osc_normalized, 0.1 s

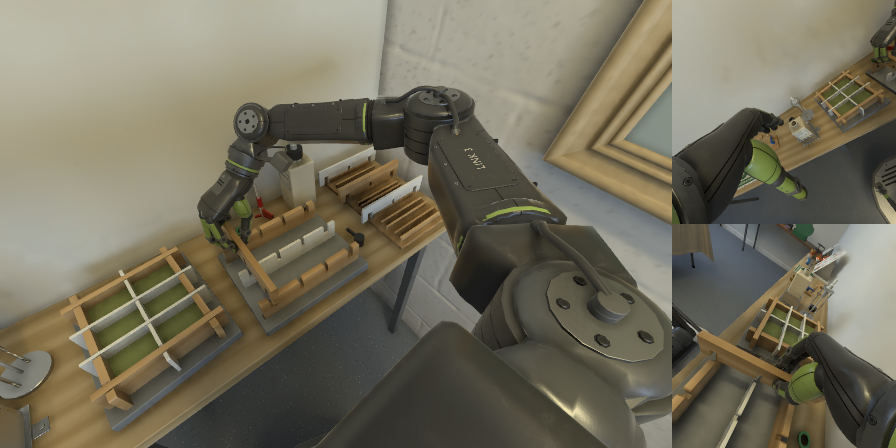R 488 -150 887, -16 6 -98, 3 100 6, 7, tips 15 31 124, 24 53 125, 7 53 125, -10 43 56, -22 42 51. L 250 260 1176, 0 0 -100, -100 0 0, 96, tips 15 12 123, 21 -106 124, 4 -106 125, -13 -107 122, -28 -104 102. Base. Head -41 47. Camera 81 -52 1340, 51 -45 -73, -66 -75 0

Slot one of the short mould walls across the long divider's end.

[0.004, -0.001, -0.029, -0.001, 0.016, 0.002, 1.00, 0.000, 0.000, 0.000, 0.000, 0.000, 0.000, 0.000, 0.000, 0.000, 0.000, 0.000, 0.000, 0.000, 0.000, 0.000, 0.000, 0.000, 0.000, 0.000, 0.000, 0.000, -1.00, 0.000, 0.000, 0.000, 0.000, 0.000, 0.000, 0.000, 0.000, 0.000, 0.000, 0.000, 0.000, 0.000, 0.000, 0.000, 0.000, 0.000, 0.000, 0.000, 0.000]
